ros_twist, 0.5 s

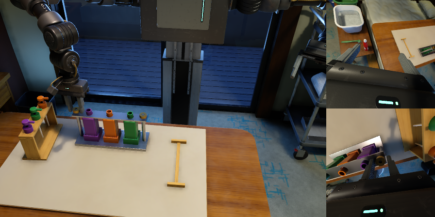R 481 -364 158, 0 0 -100, -10 -100 0, 34. L 480 429 347, 69 -34 -64, -42 -91 3, 110. Base. Camera 1289 56 820, -79 -9 -61, -12 99 1

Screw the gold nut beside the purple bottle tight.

right_twist: {linear: {x: 0.000, y: -0.001, z: 0.001}, angular: {x: -0.01, y: 0.00, z: 1.99}}
right_gripper: {position: 0.034}
left_twist: {linear: {x: 0.000, y: 0.000, z: 0.000}, angular: {x: 0.00, y: 0.00, z: 0.00}}
left_gripper: {position: 0.110}
cmd_vel: {linear: {x: 0.000, y: 0.000}, angular: {z: 0.000}}
